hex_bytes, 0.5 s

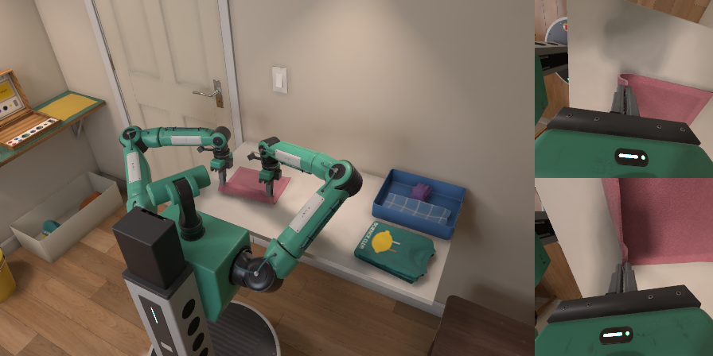R -51 1112 1282, -6 99 -16, 39 17 91, 4. L -250 1112 1372, -7 99 -14, 41 16 90, 3. Base. Camera 1952, -3 63 78, 100 5 0

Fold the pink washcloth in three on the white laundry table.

800B7A86DB4380C7FBFBF804B6D88CB398107F6FEE800800800
